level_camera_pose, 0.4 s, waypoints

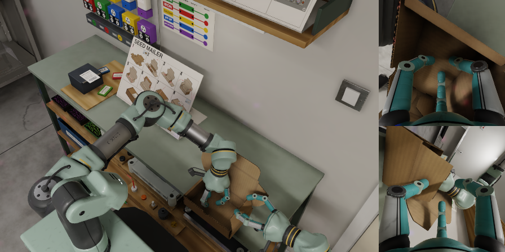R 180 976 565, -74 20 65, -15 -98 12, 60, tips 0 -38 147, 33 19 147, -33 19 147. L 82 1085 667, -12 98 -14, -29 9 95, 33, tips 0 25 146, 21 -12 146, -21 -13 147. Base. Camera 1106, 0 72 69, 100 0 0
R545744391426520565485402512060t500500500i500500500m500500500 L521771417488598486471509595033t500500500i500500500m500500500 B500500500

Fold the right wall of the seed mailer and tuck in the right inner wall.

R542745393427517566488401511061t500499500 L520773416486598485471510595040t500505502m495501501
